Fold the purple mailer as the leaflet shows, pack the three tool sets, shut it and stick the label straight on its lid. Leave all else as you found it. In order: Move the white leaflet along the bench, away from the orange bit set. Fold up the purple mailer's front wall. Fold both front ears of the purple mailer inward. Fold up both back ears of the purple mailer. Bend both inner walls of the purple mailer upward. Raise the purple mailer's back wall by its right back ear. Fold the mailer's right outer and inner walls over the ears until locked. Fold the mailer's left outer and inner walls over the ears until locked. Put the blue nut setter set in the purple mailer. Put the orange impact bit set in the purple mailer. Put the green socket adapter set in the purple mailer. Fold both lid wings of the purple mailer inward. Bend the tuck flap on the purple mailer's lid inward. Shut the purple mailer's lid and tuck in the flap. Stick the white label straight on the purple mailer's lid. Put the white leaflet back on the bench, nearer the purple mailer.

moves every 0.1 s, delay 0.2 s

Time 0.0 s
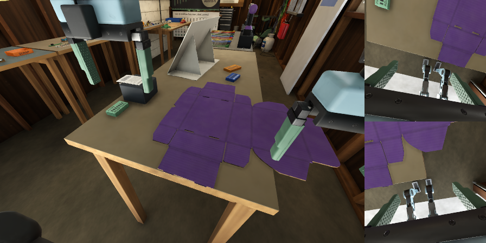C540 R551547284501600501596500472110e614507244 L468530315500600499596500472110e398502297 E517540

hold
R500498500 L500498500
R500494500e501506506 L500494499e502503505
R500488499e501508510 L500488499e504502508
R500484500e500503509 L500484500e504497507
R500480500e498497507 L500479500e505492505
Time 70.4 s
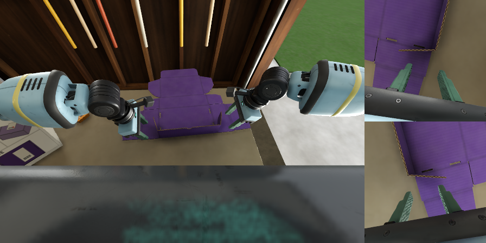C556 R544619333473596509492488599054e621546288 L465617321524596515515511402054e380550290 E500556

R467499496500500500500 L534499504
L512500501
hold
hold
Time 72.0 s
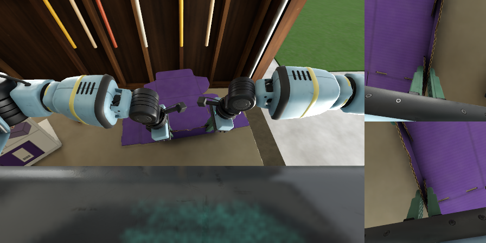C556 R524622326474596509492489599010e609548298 L487621319523596516516512402011e399554302 E500556

R494500497500502501500 L499500500500503499500
R491501495500504501500 L496500502500505499500
R489501494500504500500 L493500503500506499500
R488501493500504500500 L493500504499506499500
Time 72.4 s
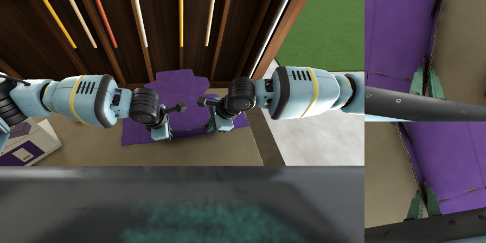C556 R523622326474596509493489599010e608548298 L486621320523596515514512402011e398554302 E500556

R488501493500505501500 L493500504499507499500
R489501493500504501500 L494500504500506500500
R492501495500502501500 L497500502500504500500
hold
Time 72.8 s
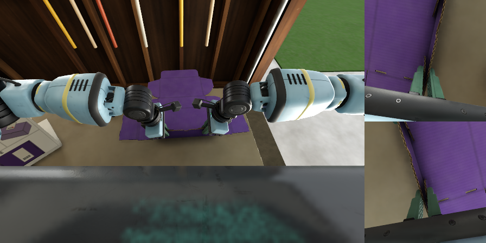C556 R520622323475596512501488599010e606549300 L483621321525596513507511401010e395553300 E500556

L502501501500501499500
hold
R497501500499499501510 L502501501500501499510
R498500502 L502502503500500499500
R500499504 L501501505
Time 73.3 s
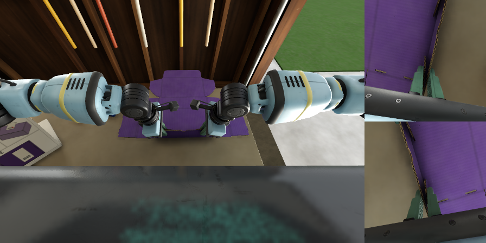C556 R519622322475596513503488599010e605549301 L481621321525596512504511401010e393553300 E500556

R505493503 L497494503
R509484499 L493485500
R514471496e515481491 L487472497
R517464495e518477488 L483464495
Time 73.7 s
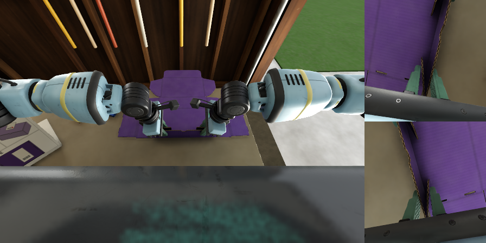C556 R519621323474596512502489599020e606548300 L481620322526596512504511401020e393553299 E500556

R512474497 L487474497
hold
hold
R500500501500500500497
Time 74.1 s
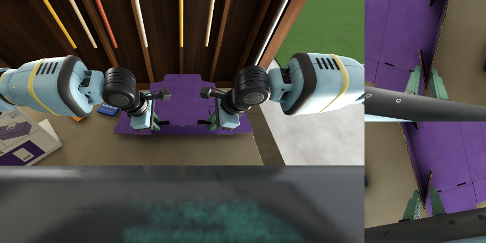C556 R525609322474596512502488599020e612541297 L476608322526596512504512401020e387546297 E500556

R501499503499502499540 L499499503499497501540
R507498519495516496540 L492499519496483504540
R514497538491531492540 L485498537492469508540e516491511
R518497547489538490540 L481498547489462510540e523489515
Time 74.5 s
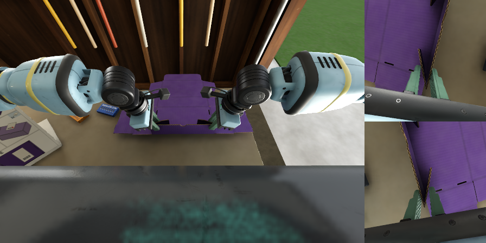C556 R525609322475596511503489599018e612541296 L475608322525596512505511401027e387546296 E500556

R518498546489539490540 L481498547489460510540
R516501545490540492540 L482500545491460508540
R513504544492540495536e473501514 L485503544493460505540
R510511543494541499500e476506511 L488511543495459501540
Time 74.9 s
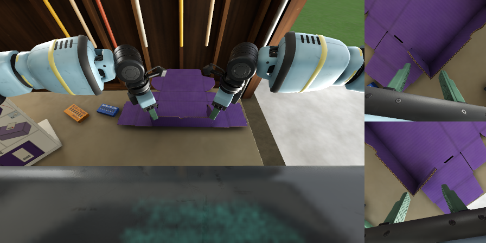C556 R532608340493600505551499586074e603539302 L468607339507600505553500415060e396543302 E500556

R508516543497541502500e480511509 L491517542498459498540
R507520541499541503500e481515508 L492520540500458497529
R506523536499538503500e482517506 L493523535500462497500
R504531522500518502500e485520504 L496530522501483498500
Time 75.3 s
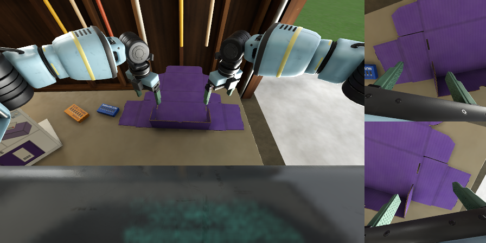C556 R536612359497600499591504541110e593541307 L463611358503600498592496461096e406546306 E500556

R502539509500497501500e488523501 L498539509501503499500
R501528501501491501500e494516500 L499528501501509500500
R500510500e499505499 L500510500
R500501500501499500500e501500500
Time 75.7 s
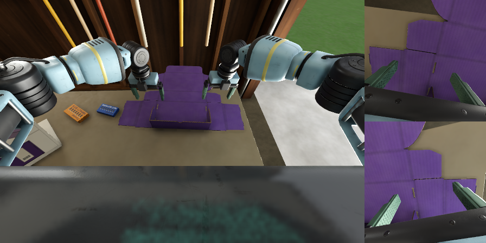C556 R538625368494600498599507513110e585550309 L461624367507600499599493489110e413553308 E500556

hold
R500500500
hold
hold
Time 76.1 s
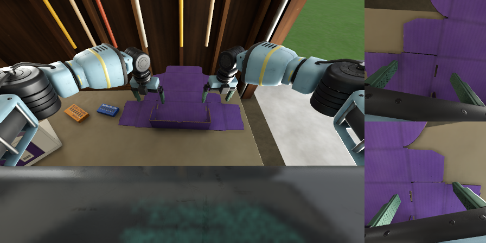C556 R538628368493600499598507517110e585552309 L461627367507600499599493485110e413555308 E500556

R499501516500503500500 L499501511500501500500
R497500531500505500500 L498500524500503500500
R497500525500504500500 L497500530499504500500
R499501509 L497499529500503500500
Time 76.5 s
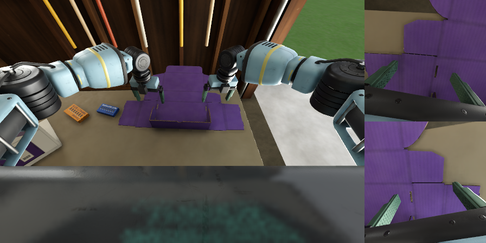C556 R538627371493600499599507515110e583552310 L461626369506600499599494485110e414555308 E500556

L499498518
hold
hold
L499501501
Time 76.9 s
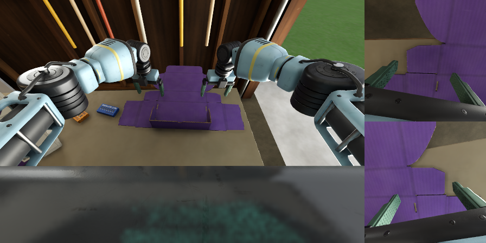C556 R537627377493600499599507512110e575553311 L460626380507600498598493481110e429556310 E500556

L500500501500501500500
L501500500
L501500500500500500500
L500500500
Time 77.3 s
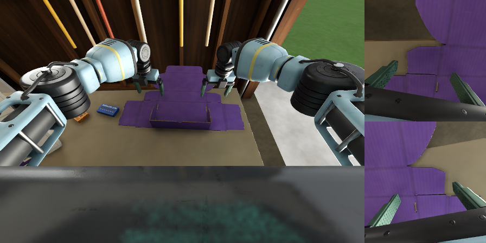C556 R537627377493600499599507512110e575553311 L460627380507600499598493481110e429556310 E500556

R499501501 L500501500
R499511501 L500511500
R499524500 L501523500
R499522500 L501522499
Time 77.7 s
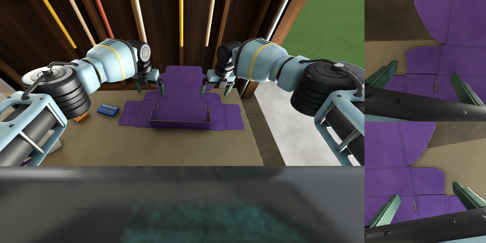C556 R537627377493600499599507512110e575553311 L460627380507600499598493480110e429556310 E500556

hold
R500504501
L500503501
hold
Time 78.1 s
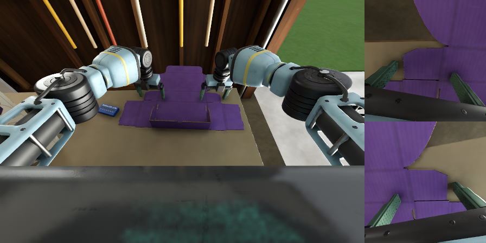C556 R537633378494600499599506511110e572557311 L461633380507600499598493480110e433560310 E500556

hold
R496502501 L504501501
R493500501 L508500500
R489500501 L512500500
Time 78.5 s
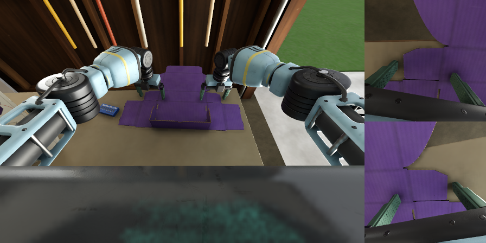C556 R537634378494600499599506511110e572557311 L461633380506600499598494481110e434560310 E500556

R489501501 L511501500
R493501500 L507501500
R494501500
hold
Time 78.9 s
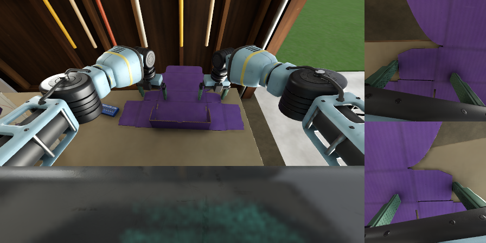C556 R535633377495600499599505511110e570558311 L463633380506600499598494481110e436560310 E500556

hold
R495500500 L505500500
R496499500
R496498500504499503500 L504499500503501497500
R496497500508499504500e526492497 L504498500508501495500e462494499
